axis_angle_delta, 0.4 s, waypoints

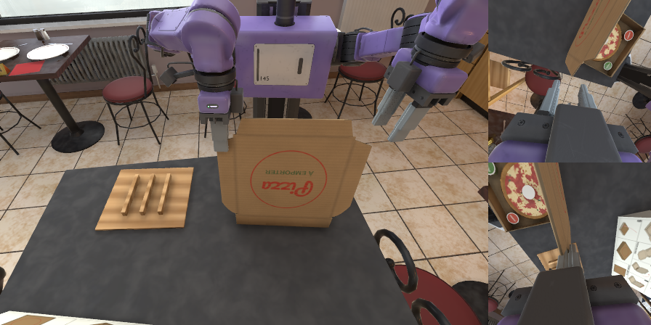R 612 -141 1115, 12 0 -99, 99 1 12, 2. L 605 172 1164, 4 -14 -99, -95 -30 0, 38. Base. Camera 988 -57 1455, -69 -7 -72, -8 100 -3

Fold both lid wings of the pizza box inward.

right position: 0.0 0.0 0.0; rotation: -0.41 0.84 0.35 0.2; gripper: 0.0
left position: 0.1 -2.7 -3.3; rotation: 0.48 -0.29 -0.83 19.3
base: 0.0 0.0 0.0
